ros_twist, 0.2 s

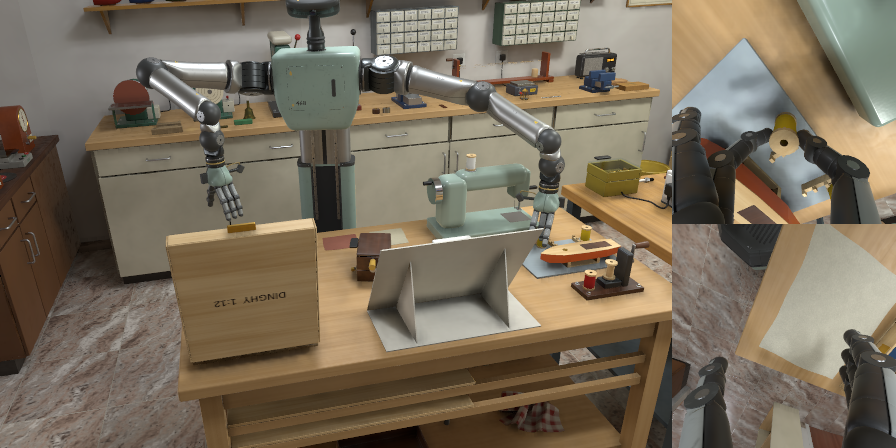R 423 -301 951, 1 1 -100, 70 71 1, 126, tips 0 -75 145, 23 74 147, 0 74 147, -23 74 147. L 408 742 834, 6 -3 -100, -90 43 -6, 24, tips 0 22 145, 23 -93 137, 0 -19 146, -23 -95 135. Base. Camera 2147 205 1675, -91 -7 -41, -6 100 -4

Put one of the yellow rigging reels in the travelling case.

right_twist: {linear: {x: 0.000, y: 0.000, z: 0.000}, angular: {x: 0.00, y: 0.00, z: 0.00}}
right_gripper: {position: 0.126}
right_thumb: {thumb_x: 0.000, thumb_y: 0.000, thumb_z: 0.000}
right_index: {index_x: 0.000, index_y: 0.000, index_z: 0.000}
right_middle: {middle_x: 0.000, middle_y: 0.000, middle_z: 0.000}
right_ring: {ring_x: 0.000, ring_y: 0.000, ring_z: 0.000}
left_twist: {linear: {x: 0.000, y: 0.000, z: 0.000}, angular: {x: 0.00, y: 0.00, z: 0.00}}
left_gripper: {position: 0.009}
left_thumb: {thumb_x: 0.000, thumb_y: 0.000, thumb_z: 0.000}
left_index: {index_x: 0.000, index_y: 0.022, index_z: 0.011}
left_middle: {middle_x: 0.000, middle_y: 0.000, middle_z: 0.000}
left_ring: {ring_x: 0.000, ring_y: 0.019, ring_z: 0.010}
cmd_vel: {linear: {x: 0.000, y: 0.000}, angular: {z: 0.00}}
